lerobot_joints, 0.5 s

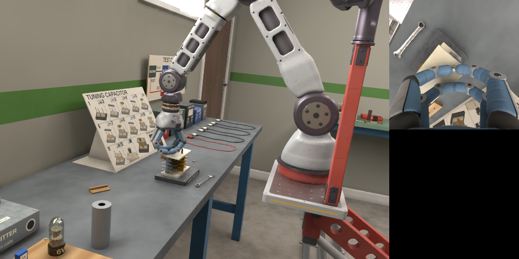R joints -3 29 122 0 29 -41, 704 22 93, 0 0 -100, 73 69 0, 5, tips 18 -10 130, 18 11 130, -18 6 130, -18 -6 130. Torso joints 482. Base. Camera 281 1070 442, 29 -93 -22, -94 -32 9
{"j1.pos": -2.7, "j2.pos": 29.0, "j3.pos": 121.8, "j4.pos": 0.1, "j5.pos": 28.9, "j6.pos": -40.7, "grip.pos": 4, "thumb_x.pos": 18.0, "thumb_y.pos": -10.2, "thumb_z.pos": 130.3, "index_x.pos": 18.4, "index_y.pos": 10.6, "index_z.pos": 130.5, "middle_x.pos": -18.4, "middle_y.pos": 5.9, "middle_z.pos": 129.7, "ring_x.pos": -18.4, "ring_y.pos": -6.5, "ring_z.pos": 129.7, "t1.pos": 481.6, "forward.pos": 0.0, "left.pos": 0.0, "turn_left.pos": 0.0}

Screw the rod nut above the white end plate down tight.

{"j1.pos": -2.3, "j2.pos": 28.6, "j3.pos": 123.0, "j4.pos": 0.0, "j5.pos": 28.2, "j6.pos": -15.9, "grip.pos": 0, "thumb_x.pos": 18.0, "thumb_y.pos": -8.7, "thumb_z.pos": 129.8, "index_x.pos": 18.4, "index_y.pos": 7.0, "index_z.pos": 129.3, "middle_x.pos": -18.4, "middle_y.pos": 3.9, "middle_z.pos": 128.7, "ring_x.pos": -18.4, "ring_y.pos": -4.5, "ring_z.pos": 128.7, "t1.pos": 481.6, "forward.pos": 0.0, "left.pos": -0.1, "turn_left.pos": 0.0}
